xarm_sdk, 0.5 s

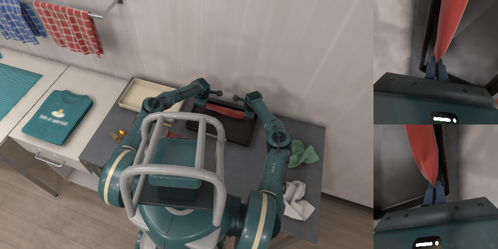R 673 -124 47, 27 -1 -96, 96 2 27, 4. L 671 122 48, 27 0 -96, -96 -2 -27, 5. Base. Camera -156 -101 1122, 52 21 -83, 34 -94 -3
right.set_servo_cartesian([673.1, -124.2, 46.9, 164.2, 1.0, 90.9])
right.set_gripper_position(34)
left.set_servo_cartesian([671.1, 122.5, 47.7, -164.4, -0.6, -88.7])
left.set_gripper_position(36)
base.move(0.0, 0.0, 0.0)

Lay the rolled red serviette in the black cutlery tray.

right.set_servo_cartesian([654.2, -124.1, 32.3, 169.2, 0.7, 91.0])
right.set_gripper_position(46)
left.set_servo_cartesian([651.6, 122.2, 32.7, -169.2, -0.4, -88.6])
left.set_gripper_position(50)
base.move(-0.2, -0.1, 0.0)
